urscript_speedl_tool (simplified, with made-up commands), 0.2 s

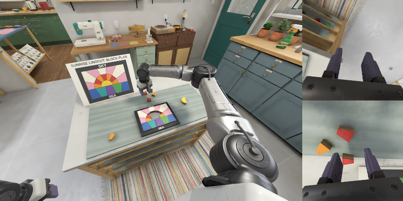R -44 501 545, 0 100 0, -83 0 -56, 46. L -378 501 -14, -1 100 0, -77 -1 -64, 42. Base. Head -60 47. Camera 1322, 0 74 68, 100 0 0

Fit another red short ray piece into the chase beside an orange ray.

right: speedl(in_tool([-0.119, -0.059, 0.016, 0.00, -0.01, 0.46]), a=5)
right: rq_move(130)
left: speedl(in_tool([0.000, 0.000, 0.000, 0.00, 0.00, 0.00]), a=5)
left: rq_move(141)
set_base([0.000, 0.000, 0.00])
set_head([0.00, 0.00])
